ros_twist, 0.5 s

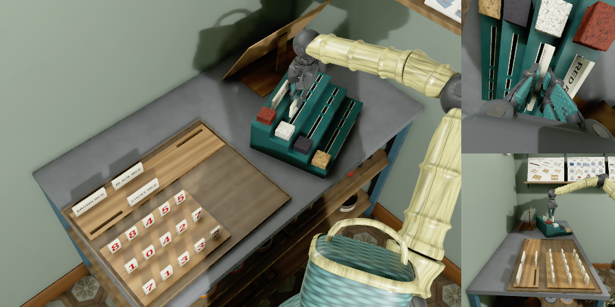R 790 -477 172, 1 1 -100, 87 50 1, 8. Base. Camera -47 293 1337, 52 -31 -80, -52 -85 0

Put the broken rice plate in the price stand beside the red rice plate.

twist: {linear: {x: -0.003, y: -0.007, z: -0.038}, angular: {x: 0.00, y: 0.00, z: 0.00}}
gripper: {position: 0.000}
cmd_vel: {linear: {x: 0.000, y: 0.000}, angular: {z: 0.000}}
